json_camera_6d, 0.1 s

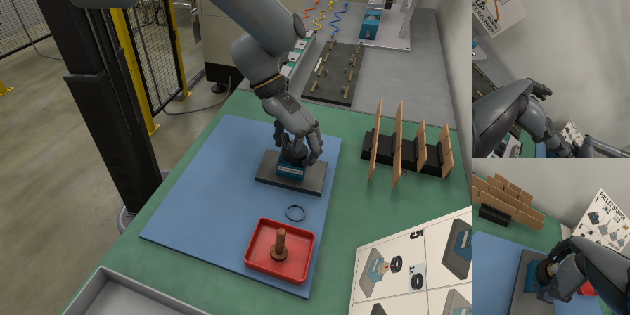R 126 -18 638, 3 73 68, 72 46 -52, 63, tips 17 7 124, 27 86 125, 6 86 125, -13 40 67. L 89 -577 926, -6 56 -82, -100 -2 7, 96, tips 17 13 122, 29 -106 124, 6 -107 125, -18 -107 121. Base. Camera 1379, -3 -72 -69
{"right": {"position": [0.126, -0.018, 0.638], "rotation": [0.695, -0.508, 0.509, 0.718, 0.460, -0.522], "gripper": 0.063, "thumb": [0.017, 0.007, 0.124], "index": [0.027, 0.086, 0.125], "middle": [0.006, 0.086, 0.125], "ring": [-0.013, 0.040, 0.067]}, "left": {"position": [0.089, -0.577, 0.926], "rotation": [-0.022, -0.827, -0.561, -0.998, -0.018, 0.065], "gripper": 0.096, "thumb": [0.017, 0.013, 0.122], "index": [0.029, -0.106, 0.124], "middle": [0.006, -0.107, 0.125], "ring": [-0.018, -0.107, 0.121]}, "base": [0.000, 0.000, 0.000]}

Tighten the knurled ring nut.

{"right": {"position": [0.127, -0.017, 0.637], "rotation": [0.602, -0.569, 0.560, 0.797, 0.394, -0.457], "gripper": 0.063, "thumb": [0.017, 0.007, 0.124], "index": [0.028, 0.087, 0.125], "middle": [0.006, 0.086, 0.125], "ring": [-0.013, 0.040, 0.067]}, "left": {"position": [0.090, -0.577, 0.927], "rotation": [-0.021, -0.827, -0.561, -0.998, -0.018, 0.064], "gripper": 0.096, "thumb": [0.017, 0.013, 0.122], "index": [0.029, -0.106, 0.124], "middle": [0.006, -0.107, 0.125], "ring": [-0.018, -0.107, 0.121]}, "base": [0.000, 0.000, 0.000]}
